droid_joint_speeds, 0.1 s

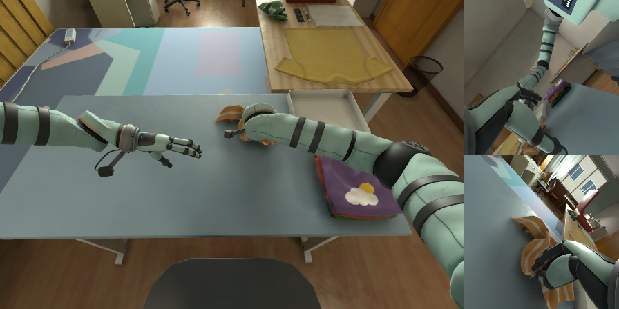R joints 62 30 -66 88 52 -90 103, 558 -60 830, 1 0 -100, 100 -7 1, 0, tips 11 38 102, 21 42 103, 3 47 104. L joints 89 70 -116 108 12 44 32, 406 127 925, 0 -55 -84, 0 84 -55, 81, tips 12 10 103, 18 -89 104, 4 -90 105. Torso joints 257. Base. Head 0 50. Camera 127 1 1371, 55 0 -83, 0 -100 0

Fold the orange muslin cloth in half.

[-0.04, 0.24, -0.04, 0.23, 0.02, 0.36, -0.55, 1.00, 0.000, 0.000, 0.000, 0.000, 0.000, 0.000, 0.000, 0.000, 0.000, 0.00, 0.00, 0.00, 0.00, 0.00, 0.00, 0.00, 0.00, 0.000, 0.000, 0.000, 0.000, 0.000, 0.000, 0.000, 0.000, 0.000, 0.000, 0.000, 0.000, 0.00, 0.00, 0.00]
